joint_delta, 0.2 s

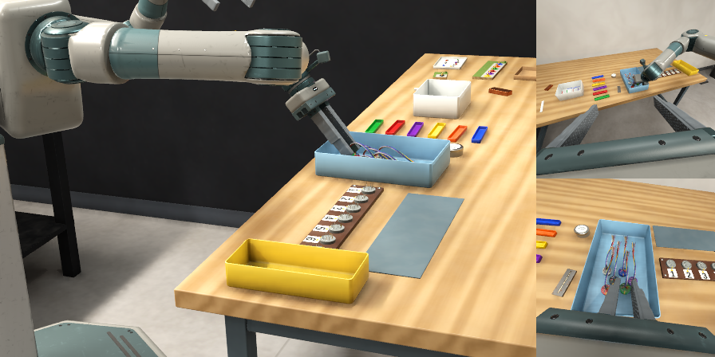R joints 93 54 -106 118 -129 100 123, 609 -433 845, 34 -55 -76, -85 -52 0, 24. L joints 66 22 -28 120 -99 89 17, 565 -4 1122, 27 -80 -54, -92 -38 11, 128. Torso joints 602. Camera -455 -1968 1492, 45 82 -35, 86 -50 -5

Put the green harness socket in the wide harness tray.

R489496486493487485510510 L502497503499501504501500 T497
